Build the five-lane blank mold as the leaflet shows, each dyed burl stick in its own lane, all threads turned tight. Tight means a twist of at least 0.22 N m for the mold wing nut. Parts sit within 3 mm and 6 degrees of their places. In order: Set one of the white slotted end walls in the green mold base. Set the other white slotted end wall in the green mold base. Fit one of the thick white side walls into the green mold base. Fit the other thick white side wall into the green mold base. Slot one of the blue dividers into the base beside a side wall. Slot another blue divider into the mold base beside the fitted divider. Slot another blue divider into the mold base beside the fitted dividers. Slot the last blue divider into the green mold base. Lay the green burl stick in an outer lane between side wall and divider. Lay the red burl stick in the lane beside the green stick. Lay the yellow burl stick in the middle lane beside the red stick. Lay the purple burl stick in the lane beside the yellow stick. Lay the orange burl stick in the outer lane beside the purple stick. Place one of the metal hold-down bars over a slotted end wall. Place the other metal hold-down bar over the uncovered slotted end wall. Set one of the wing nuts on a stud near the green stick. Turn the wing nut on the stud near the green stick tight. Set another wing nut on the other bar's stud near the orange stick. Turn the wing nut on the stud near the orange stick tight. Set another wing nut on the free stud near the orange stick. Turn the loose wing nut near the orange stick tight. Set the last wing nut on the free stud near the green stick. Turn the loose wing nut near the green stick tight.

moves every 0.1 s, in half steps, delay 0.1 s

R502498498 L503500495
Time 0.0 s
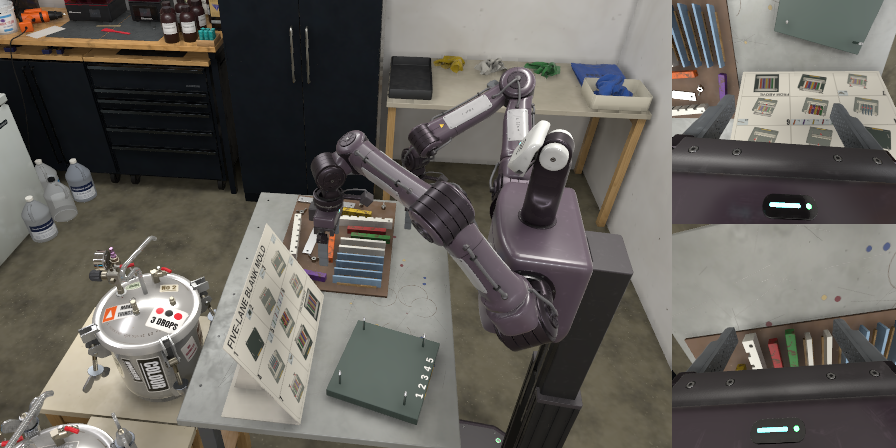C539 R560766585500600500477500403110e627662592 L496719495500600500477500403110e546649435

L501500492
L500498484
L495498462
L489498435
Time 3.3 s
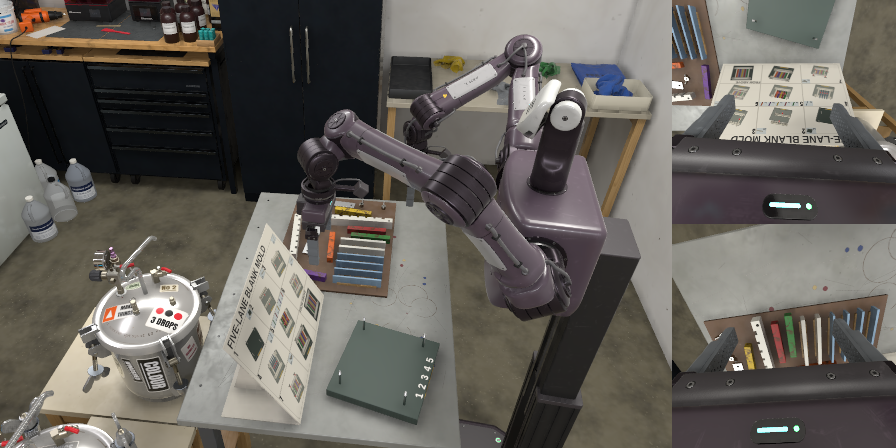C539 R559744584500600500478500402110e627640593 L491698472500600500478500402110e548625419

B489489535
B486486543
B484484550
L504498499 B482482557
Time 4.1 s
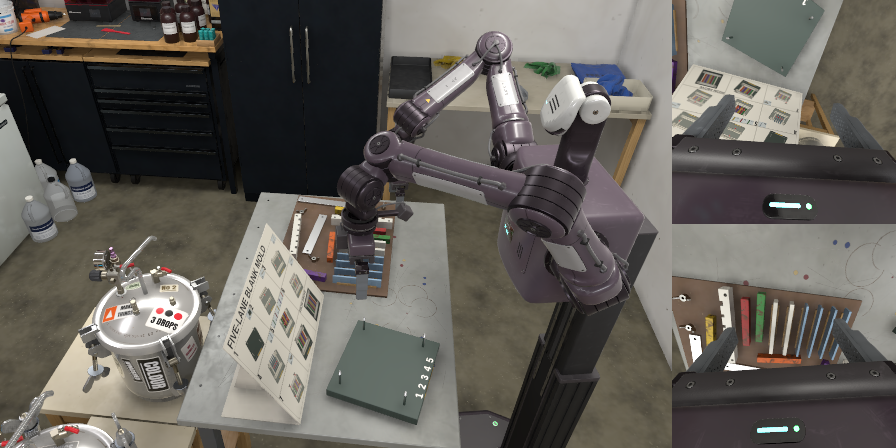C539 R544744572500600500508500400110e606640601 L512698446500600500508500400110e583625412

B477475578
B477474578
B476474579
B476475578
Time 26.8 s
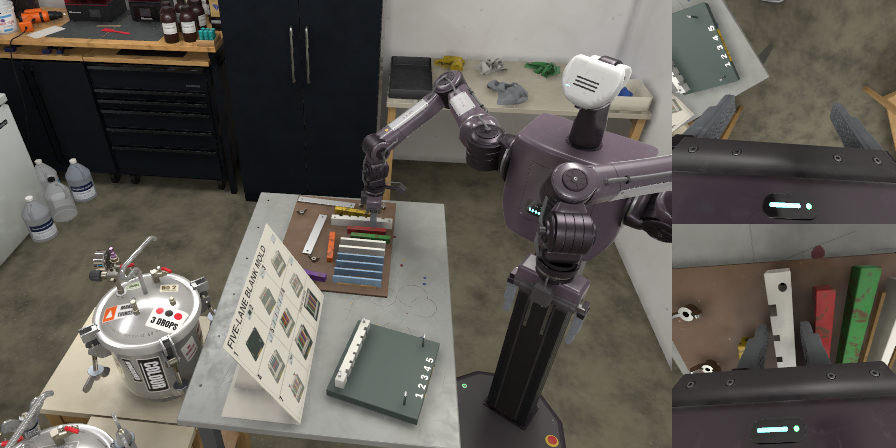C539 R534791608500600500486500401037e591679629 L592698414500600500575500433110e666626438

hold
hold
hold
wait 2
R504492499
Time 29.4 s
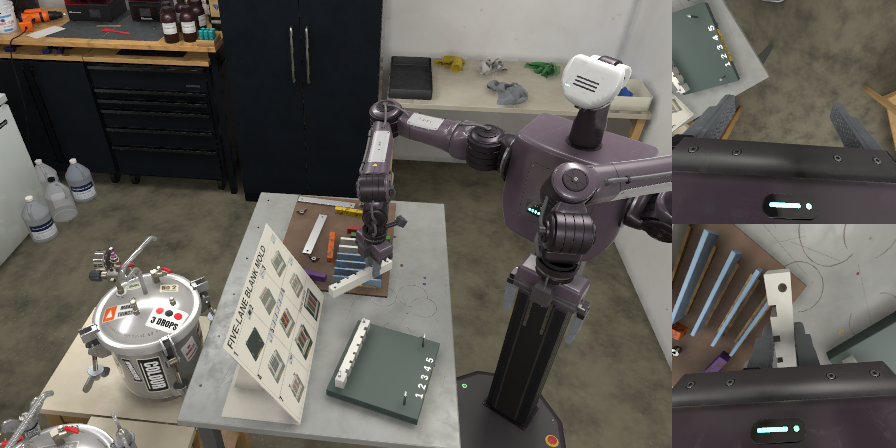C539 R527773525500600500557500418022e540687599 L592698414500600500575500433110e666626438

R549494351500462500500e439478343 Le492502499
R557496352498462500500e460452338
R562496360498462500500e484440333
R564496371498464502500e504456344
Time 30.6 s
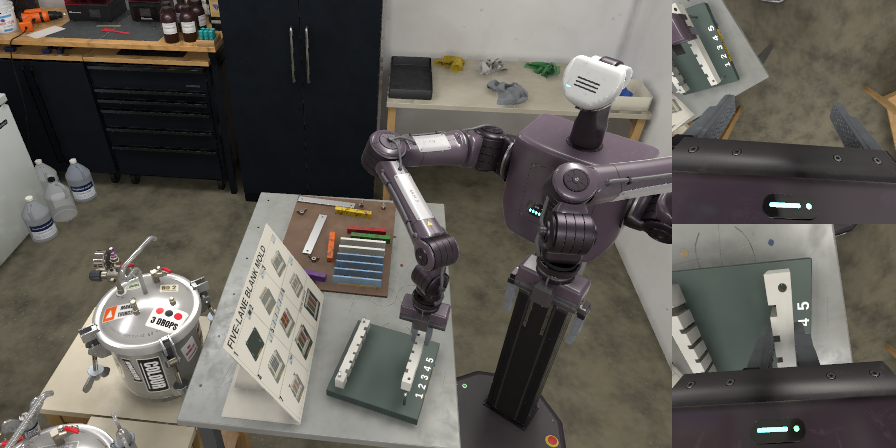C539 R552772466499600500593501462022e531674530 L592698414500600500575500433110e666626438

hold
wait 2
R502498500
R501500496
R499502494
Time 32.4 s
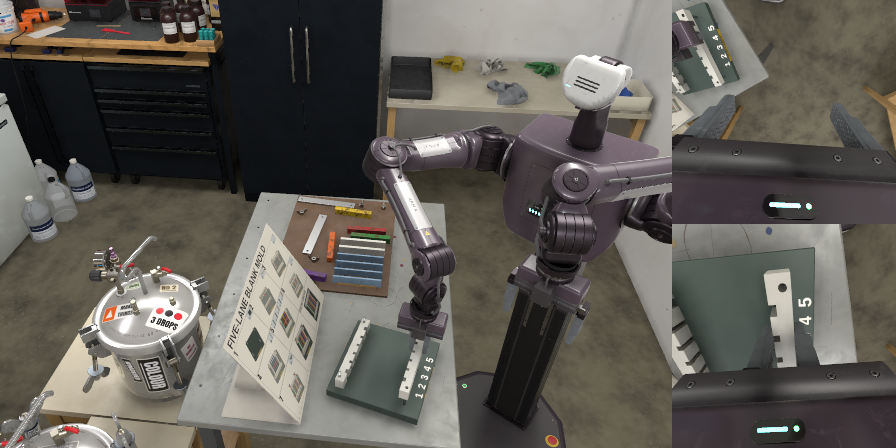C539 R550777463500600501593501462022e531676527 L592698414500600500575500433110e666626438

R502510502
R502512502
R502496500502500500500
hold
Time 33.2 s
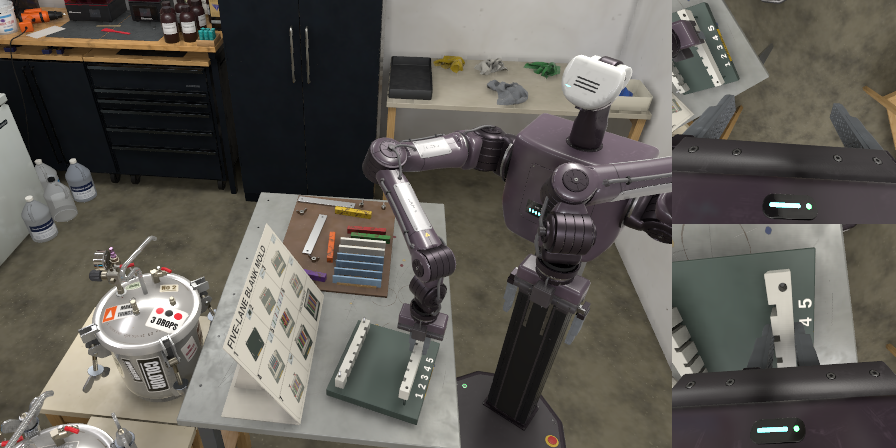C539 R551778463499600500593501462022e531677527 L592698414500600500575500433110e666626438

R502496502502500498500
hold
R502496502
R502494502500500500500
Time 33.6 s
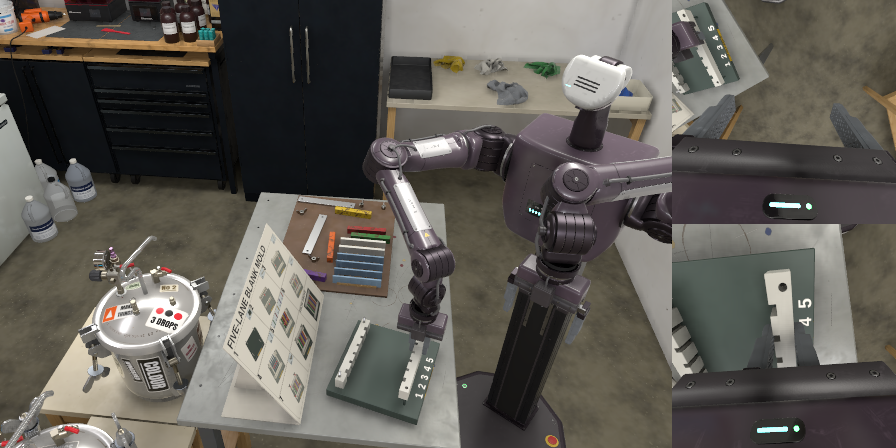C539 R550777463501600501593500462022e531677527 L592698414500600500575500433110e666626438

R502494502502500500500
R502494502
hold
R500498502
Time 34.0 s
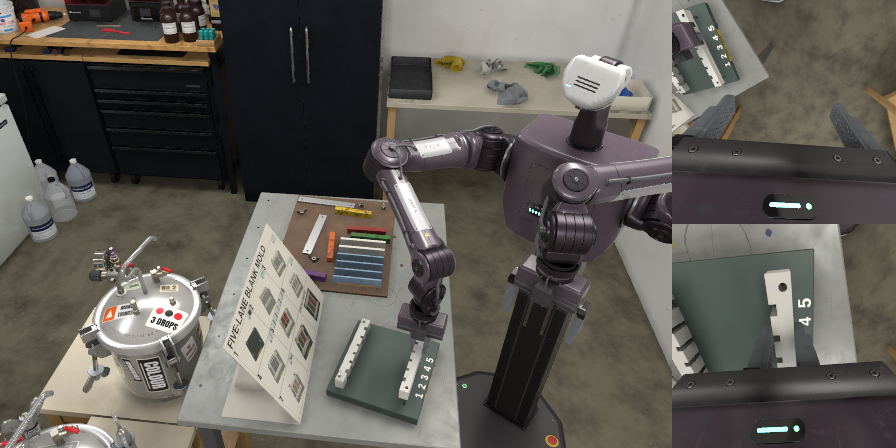C539 R551776463501600502593500462022e531677526 L592698414500600500575500433110e666626438

hold
hold
hold
R504498501
hold
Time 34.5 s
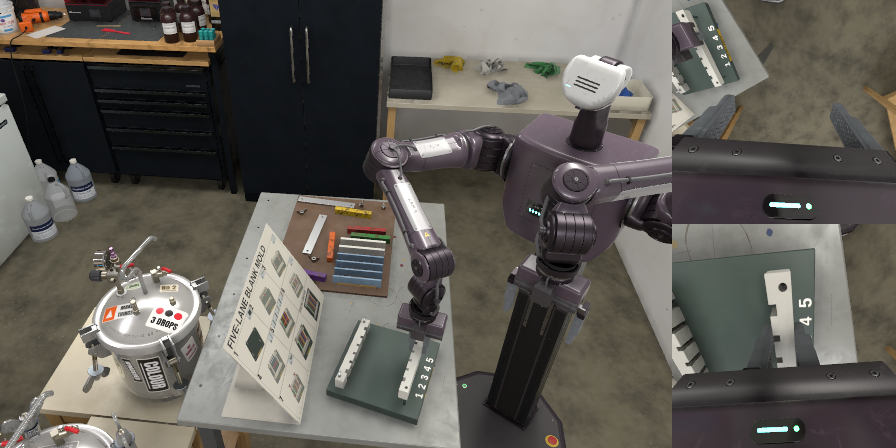C539 R550777463501600502593500462022e531677527 L592698414500600500575500433110e666626438

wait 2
R503498504
hold
R500498502500500500500
hold
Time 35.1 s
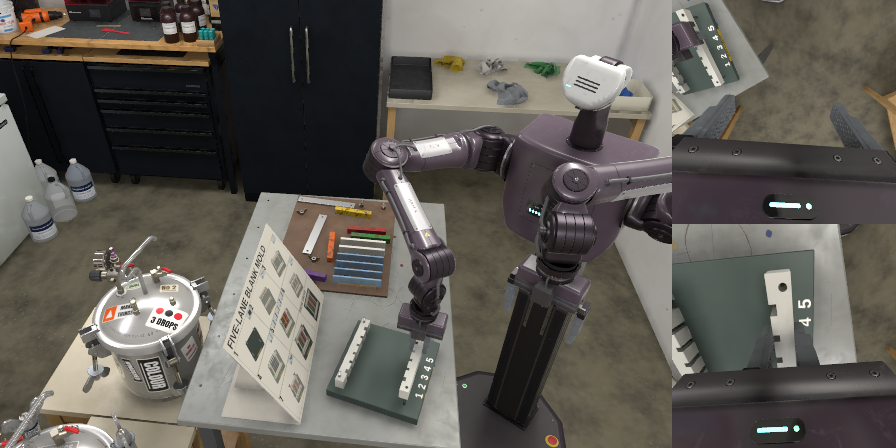C539 R551777463501600502593500462022e531677527 L592698414500600500575500433110e666626438

hold
R502498500
hold
R504500501
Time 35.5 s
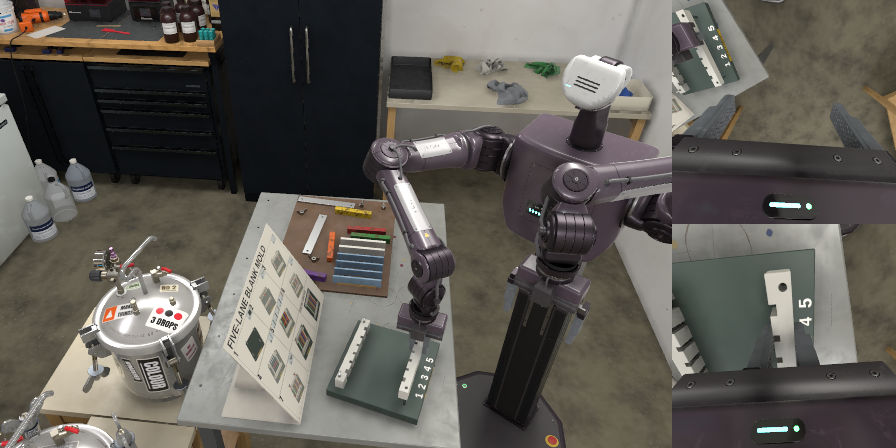C539 R550777463501600503593500462022e531677526 L592698414500600500575500433110e666626438

R502504502
R502508502
R502508502
R502508502
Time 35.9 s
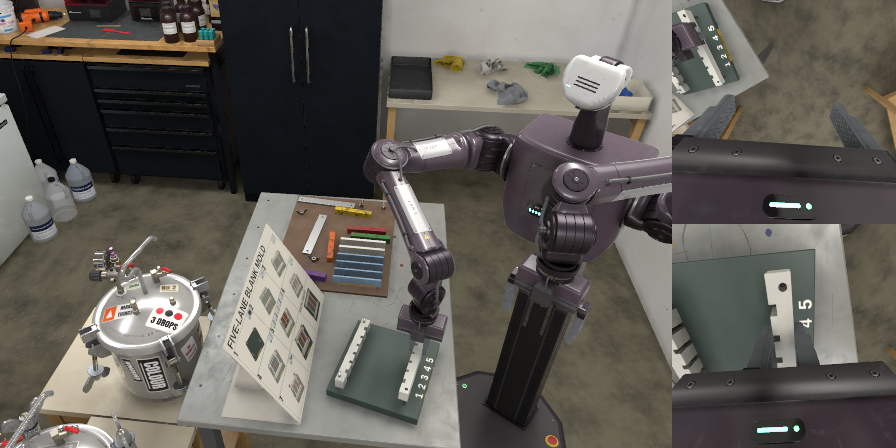C539 R550778463501600503593500462022e531678526 L592698414500600500575500433110e666626438

R502508502
R502508502
R502508502
R502510502
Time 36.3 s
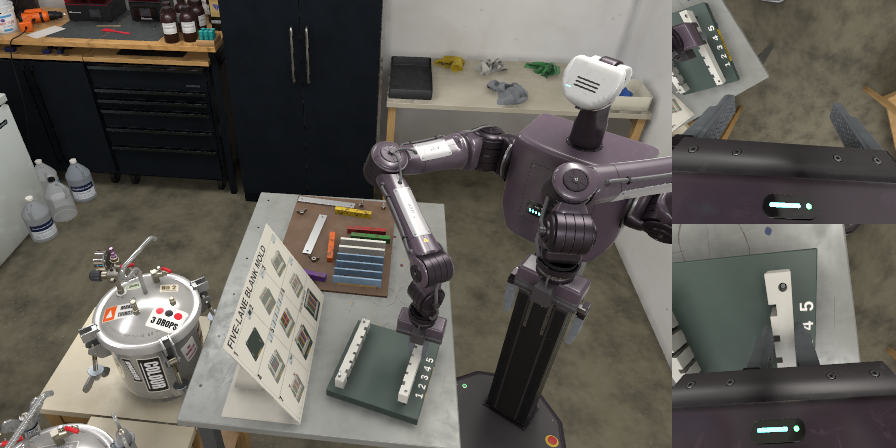C539 R550781463501600503593500462022e531679526 L592698414500600500575500433110e666626438

R502508502
R502508502
R502508502
R502508502
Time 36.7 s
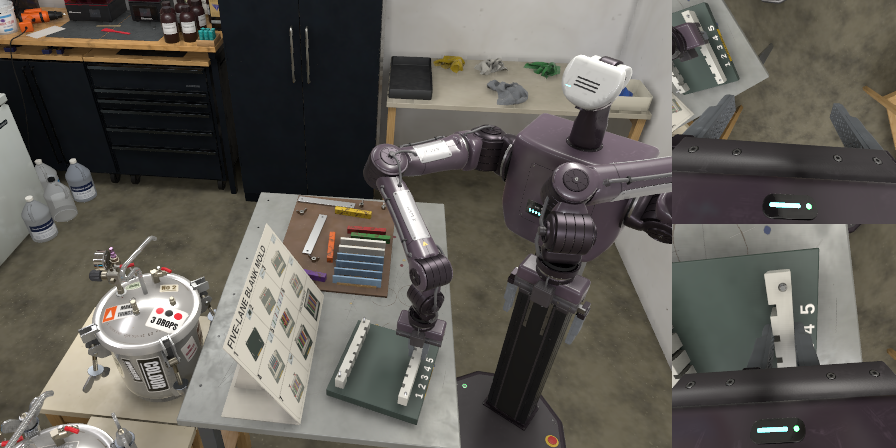C539 R550783463501600503593500462022e532680525 L592698414500600500575500433110e666626438

R502508500
R502508500
R502508502
R502506502
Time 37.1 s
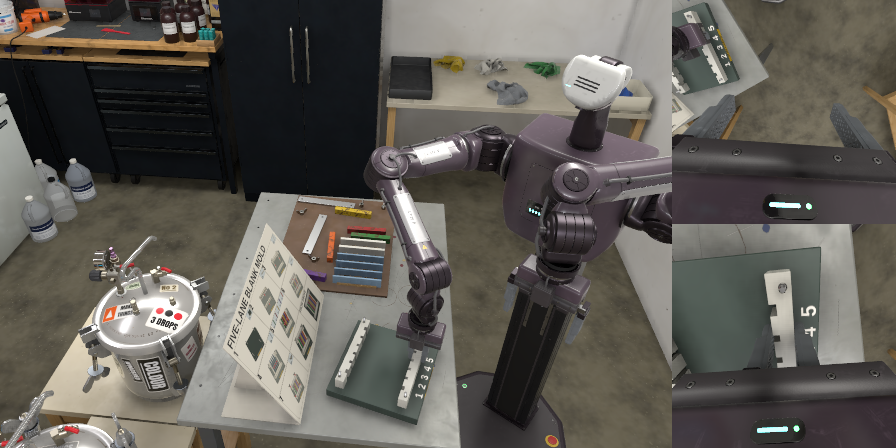C539 R550785463501600503593500462022e532682525 L592698414500600500575500433110e666626438

hold
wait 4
R500496502
hold
hold
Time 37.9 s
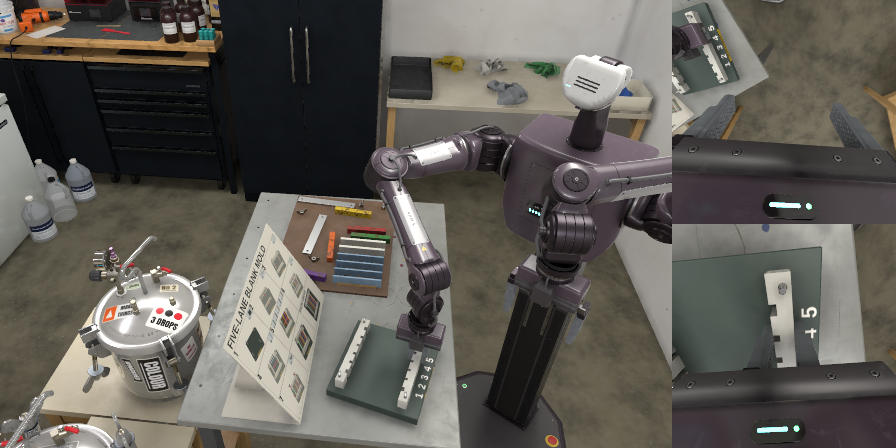C539 R550786463501600503593500462022e532682525 L592698414500600500575500433110e666626438

R502500502500500500511
hold
R502498502
hold
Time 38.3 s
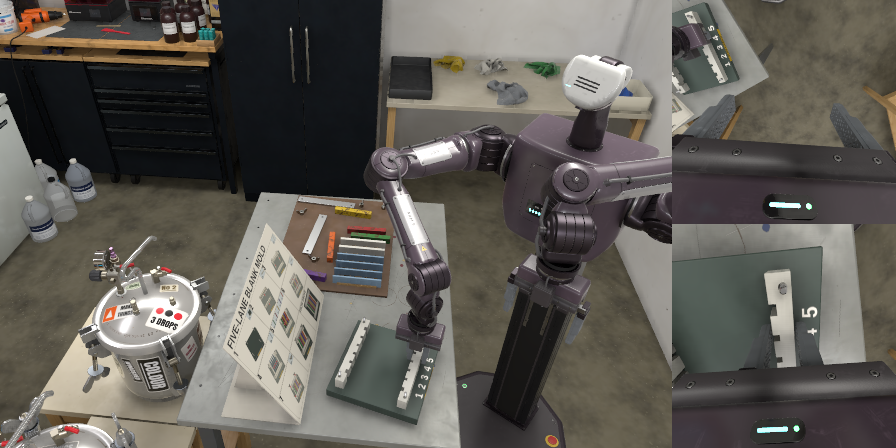C539 R550786463501600503593500462033e532682525 L592698414500600500575500433110e666626438

hold
R502492502
R502486502
R502474502498500500500
R502464502496500503500e499480506
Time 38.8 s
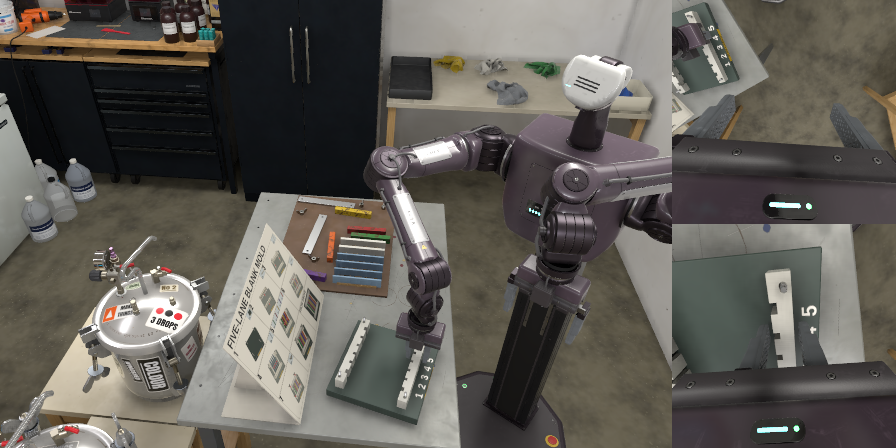C539 R550785463501600503593500462033e532681525 L592698414500600500575500433110e666626438

R502460502e501474504
R501462504498500500492
R496470513498494500500
R491480523500486500500
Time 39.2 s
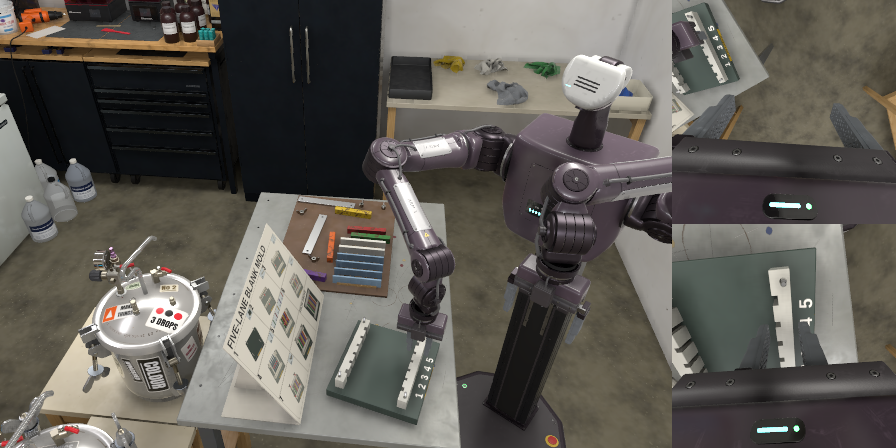C539 R550777463500600500593500462033e531677528 L592698414500600500575500433110e666626438

R481488547500472500500
R470494573500460500500
R460500601500450500500e483488591
R451504624500440500500e488490613
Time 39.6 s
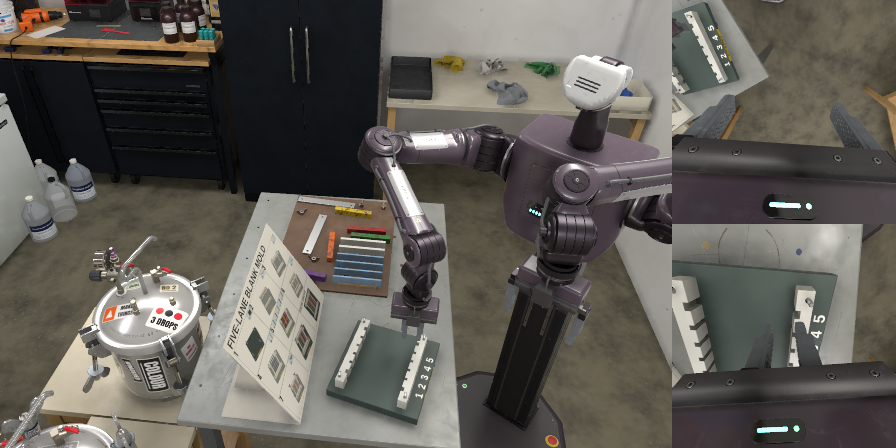C539 R546774473500600500598500482025e528674539 L592698414500600500575500433110e666626438

R451510636500436500500
R456518642500436500500e509530642
R458520644502436502500e524544650
R460516643502436502500e544550647
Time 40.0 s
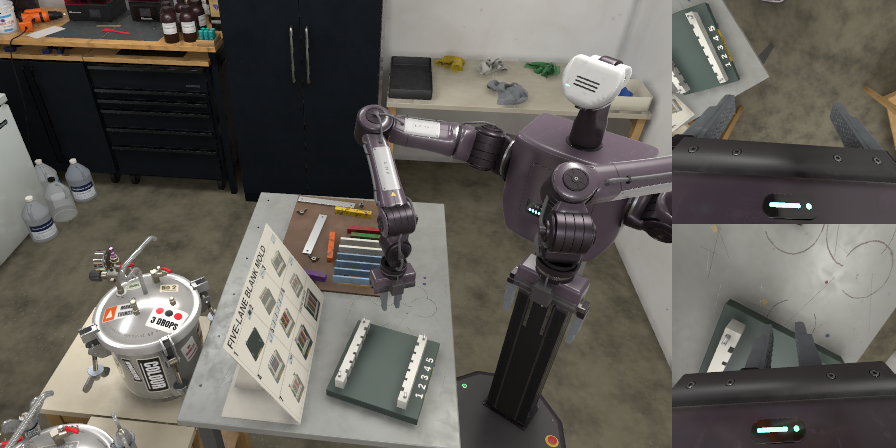C539 R535776502500600499596500529025e527676569 L592698415500600500574500433110e666626438

R466510642502436500500e565550644
R471506646500436500500e584552635
R475502645500434502500e596536619
R477502645502436502500e594504593
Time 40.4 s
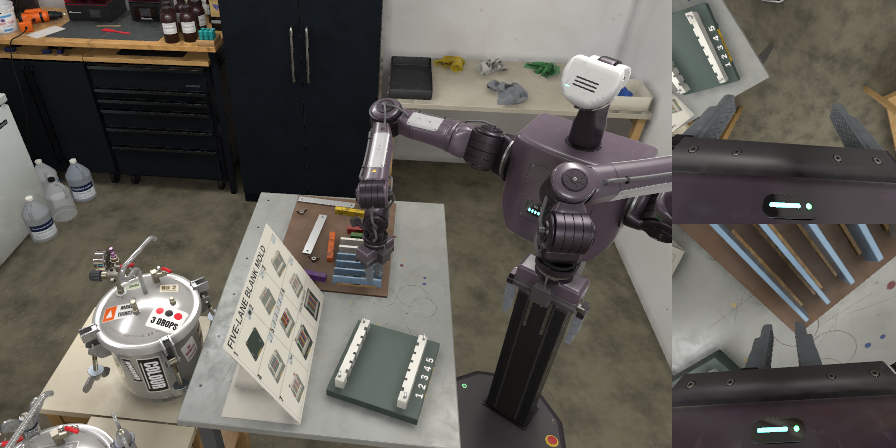C539 R527779534501600499571500571025e543688603 L592698415500600500575500433110e666626438

R481500634502440502500e580478567
R486498613500444502500e567468547
R490498584500454502500e546468528 Le494502499
R494498555500468502500
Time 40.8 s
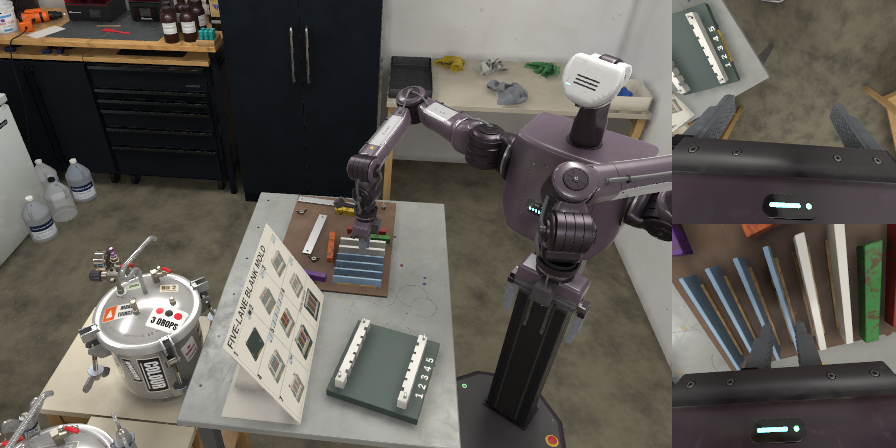C539 R522780564500600500532500595025e563685620 L592697415500600500575500433110e666625437

R498498531502482500500
R502498512502492500500
R503498504
hold
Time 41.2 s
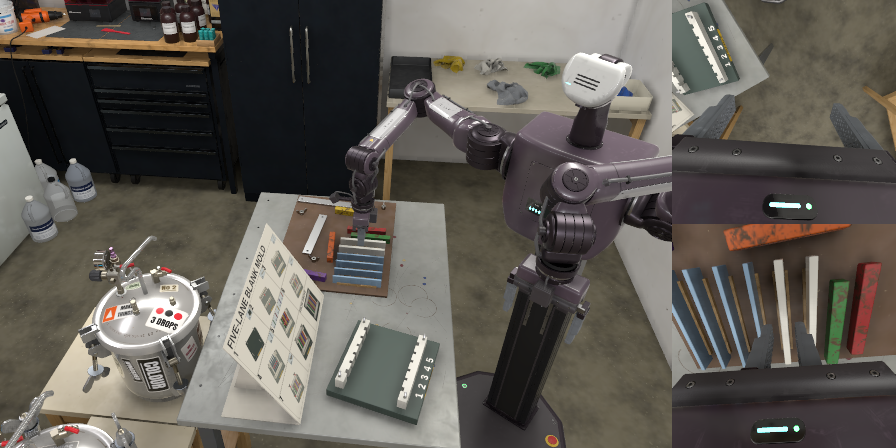C539 R521780572500600500516500599025e567682622 L592698414500600500575500433110e666625437

hold
hold
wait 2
R504500497
hold
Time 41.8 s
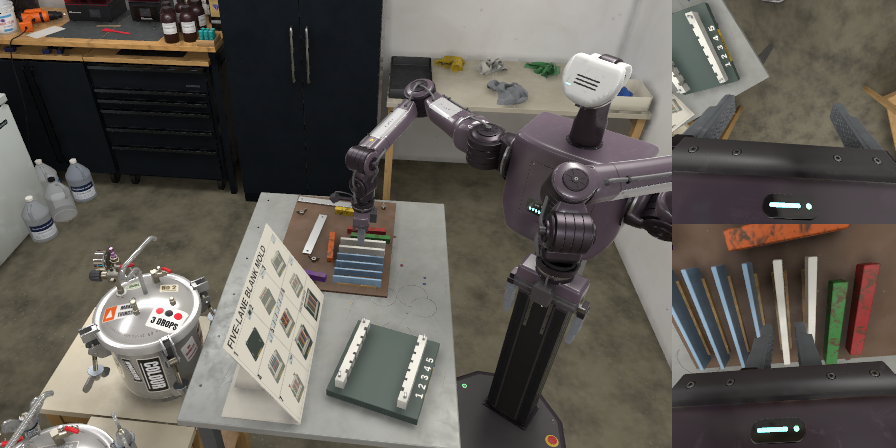C539 R521780572500600500516500599025e568682622 L592698415500600500575500433110e666625437

R504498499
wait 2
R504502501
R504508501
R504520499
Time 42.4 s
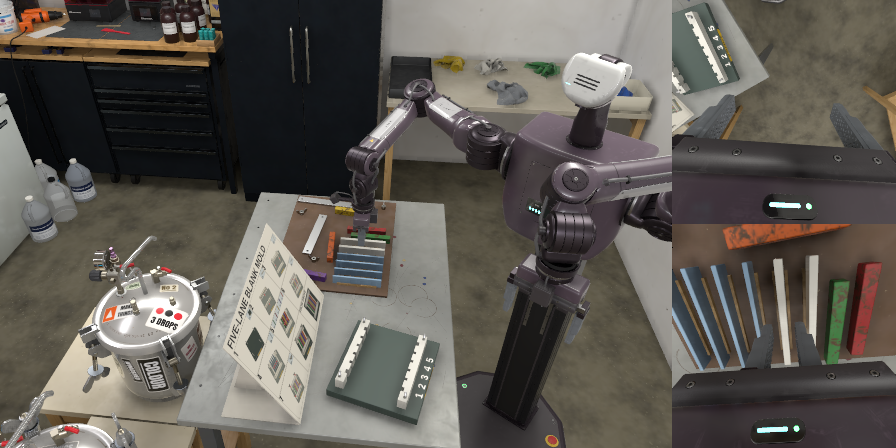C539 R521780572500600500516500599025e567682622 L592698415500600500575500433110e666625437

R504532499
R504536501
R504534501498502500500
R504524499
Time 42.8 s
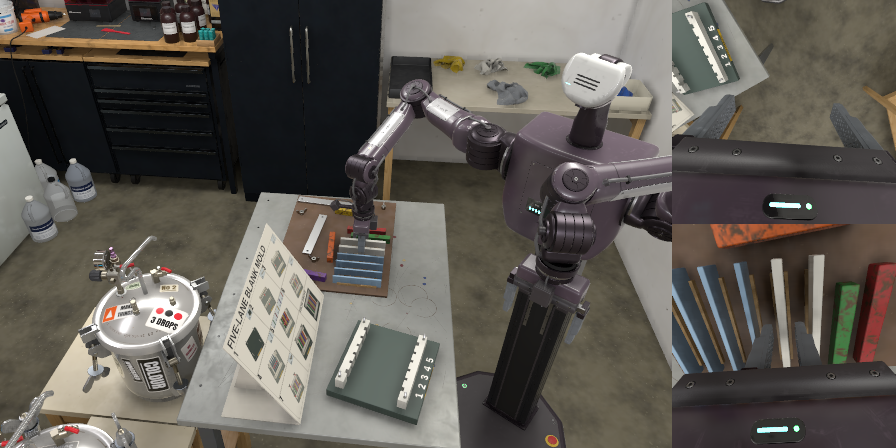C539 R522788572500600500516500599025e565682621 L592698414500600500575500433110e666625437

R504512499
hold
hold
R502498500500500500476
hold
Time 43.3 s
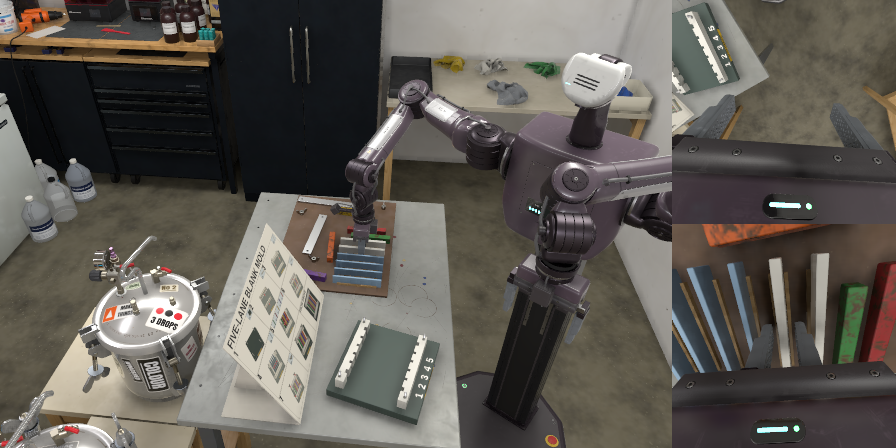C539 R522790572500600500517500599025e564682620 L592698415500600500575500433110e666625437

hold
hold
hold
hold
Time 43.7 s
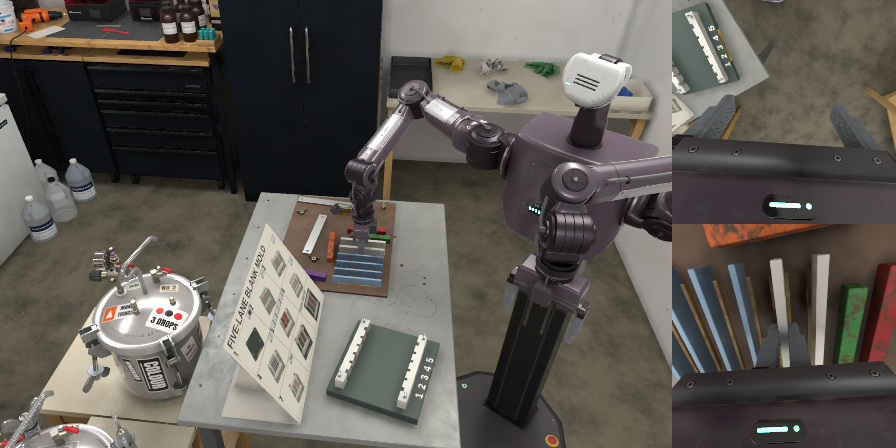C539 R521790572500600500517500599009e563682620 L592698415500600500575500433110e666625437

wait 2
R504492501
R504482501
R504468499
R504458499
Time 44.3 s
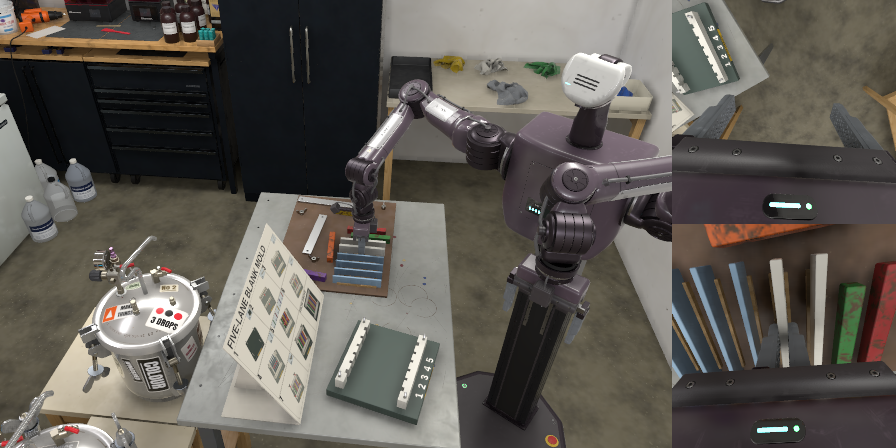C539 R522789572500600500517500599009e564682620 L592698415500600500575500433110e666625437

R502462500e513506508
R502472500e509504507
R503484492
R503494481500500500500
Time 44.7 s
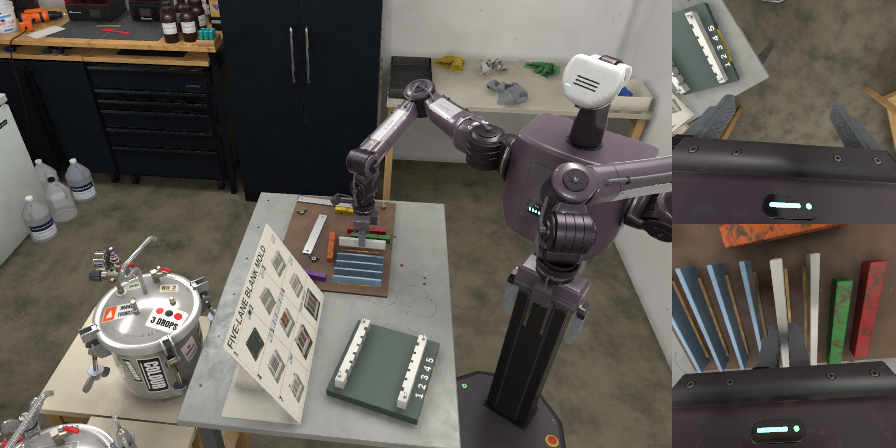C539 R522781572500600499517501599009e568682622 L592698414500600500575500433110e666626437

R502498457500502500500
R502496429500504500500
R503488398500506502500
R504480374500506502500
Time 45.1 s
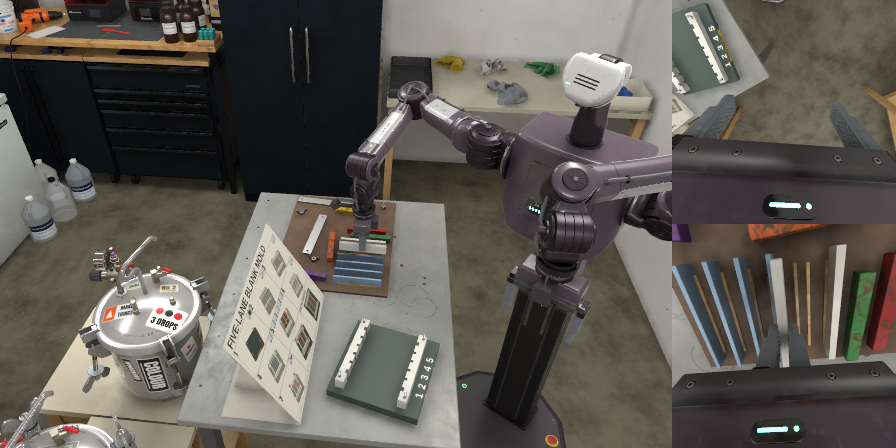C539 R522781562500600499518501598009e561683618 L592698415500600500575500433110e666625437

R504472360500506500500
R505466354500508498500
R504466350500508500500
R504470348498508500500
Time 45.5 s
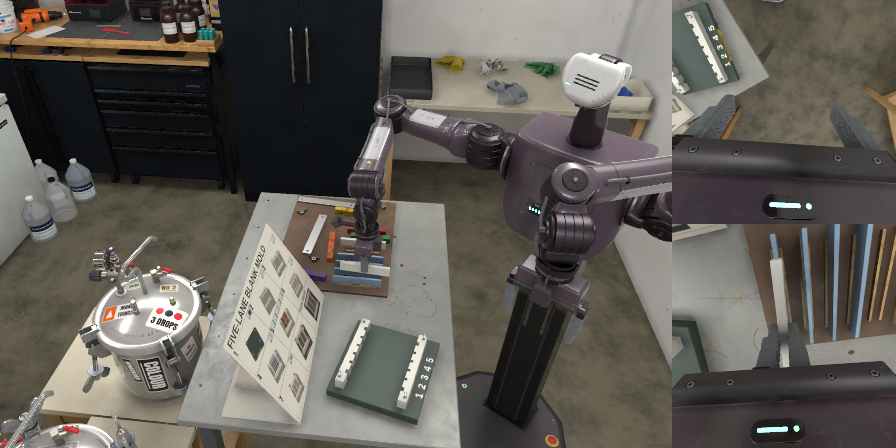C539 R521775532500600500524500597009e541686600 L592698414500600500575500433110e666625437

R506480348498508500500e437494358
R508490349498506500500e453466345 Le492504501
R506494348498506500500e474444336
R502496350500508502500e494448335
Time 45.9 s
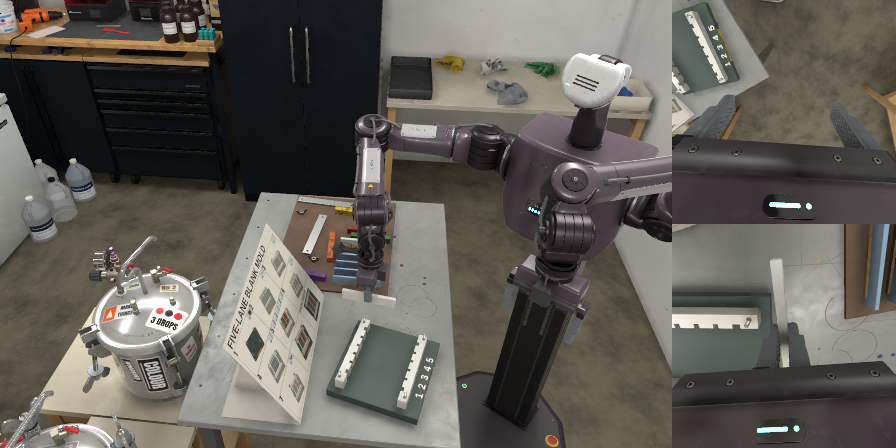C539 R522771498500600499529501596009e527684569 L592698414500600500575500433110e666626437

R503502352500508502500e513478338
R505510356498506500500e527506351
R506518372498506500500e537520365
R506520390
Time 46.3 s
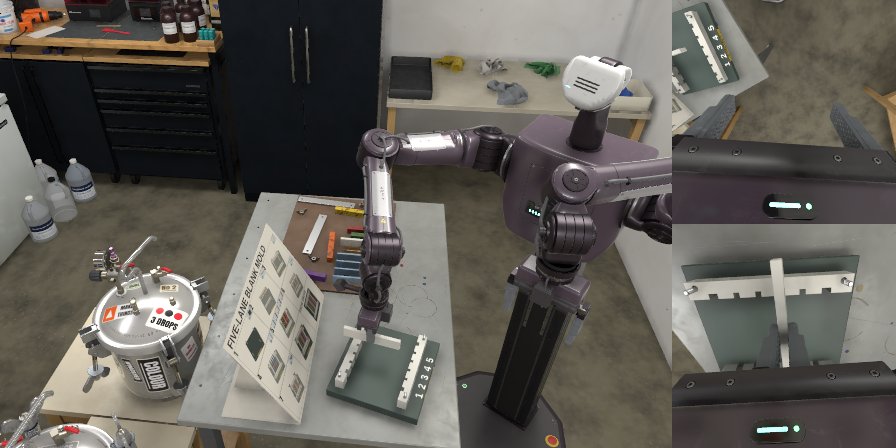C539 R521772465500600500535500594009e529678535 L592698414500600500575500433110e666626438

R507516422498504500500
R505510453
R505504479
R503500495
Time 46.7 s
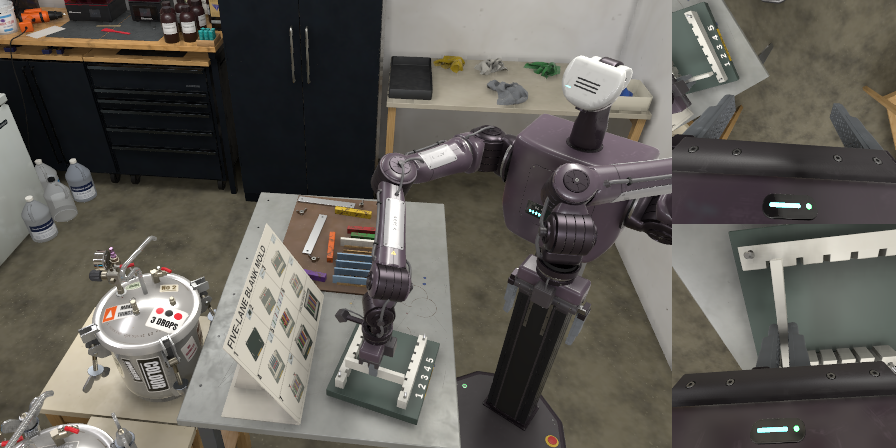C539 R521776446500600499538501592009e536681516 L592698414500600500575500433110e667626438

R502498502500500500500
hold
hold
hold
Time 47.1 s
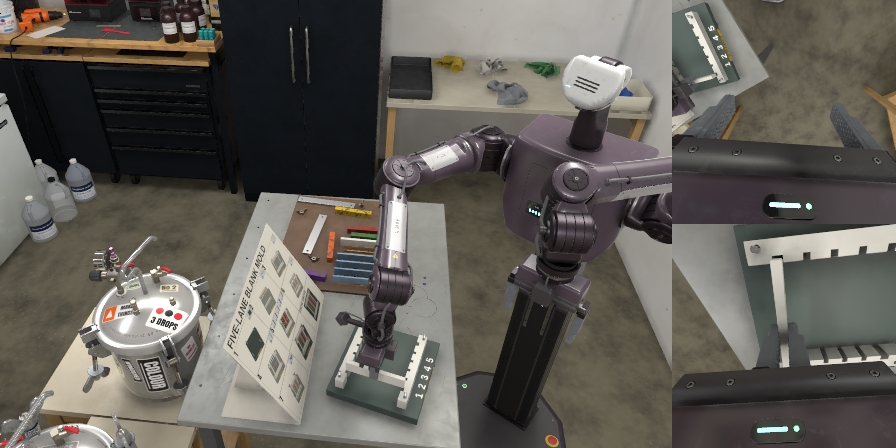C539 R522776445500600499538501592009e537682514 L592697414500600500575500433110e667626438

hold
hold
R503498506
R501498506
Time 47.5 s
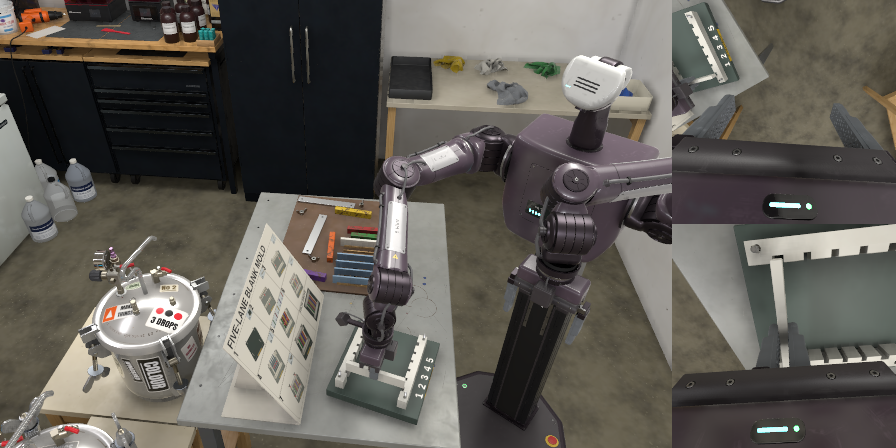C539 R522776444500600499538501592009e537682514 L592698414500600500575500433110e666626438

hold
hold
hold
hold
R505500503
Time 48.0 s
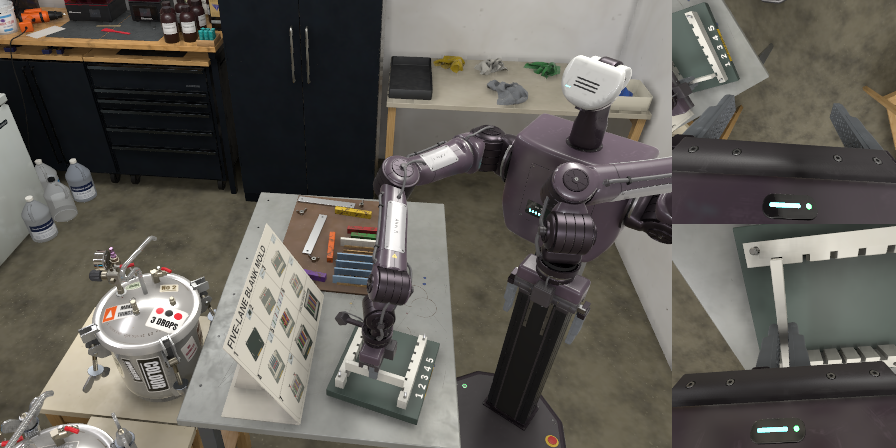C539 R521776445500600499538501592009e537682515 L592698414500600500575500433110e666626438

R502502502
R502502502
R502504502
R502506502
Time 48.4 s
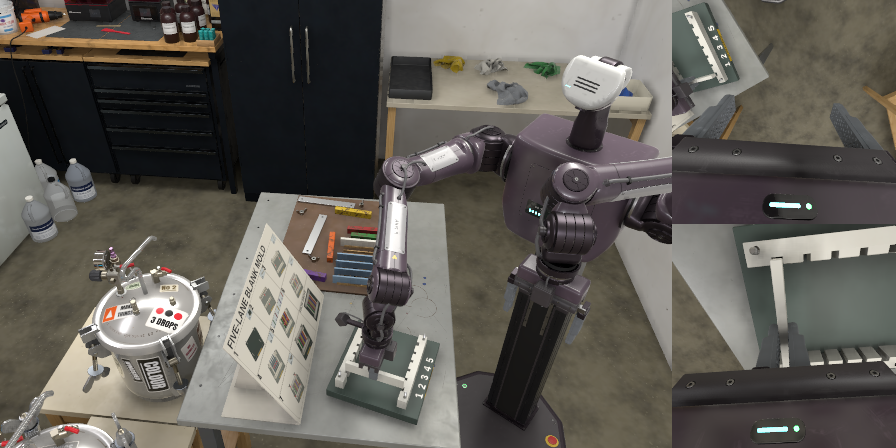C539 R521777445500600499538501592009e537682514 L592698414500600500575500433110e666626438

R503508504
R505508503
R503508504
R502508502
